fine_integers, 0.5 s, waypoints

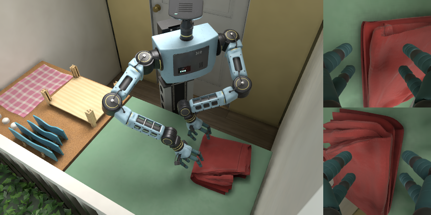R 493 -141 88, 34 45 -83, -50 -66 -56, 68, tips 19 -42 131, 19 42 132, -19 42 131, -19 -42 132. L 350 -29 83, 28 37 -89, 53 71 46, 68, tips 19 42 131, 19 -42 131, -19 -42 131, -19 42 131. Base. Camera 1121 -461 1282, -65 18 -74, 33 94 -6
49280,-14147,8779,-24304,8198,-2560,6813,1855,-4233,13128,1857,4200,13157,-1857,4206,13106,-1857,-4196,13159,34979,-2905,8316,9241,27571,6773,6821,1856,4250,13104,1857,-4192,13096,-1857,-4211,13135,-1857,4171,13138,0,0,0

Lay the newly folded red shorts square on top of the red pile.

53290,-16139,18658,-24609,8320,-2492,6972,1855,-4258,13115,1857,4327,13147,-1857,4333,13097,-1857,-4324,13149,33546,-992,18525,9283,27592,6851,7004,1856,4315,13099,1857,-4319,13087,-1857,-4338,13126,-1857,4299,13129,0,4,2
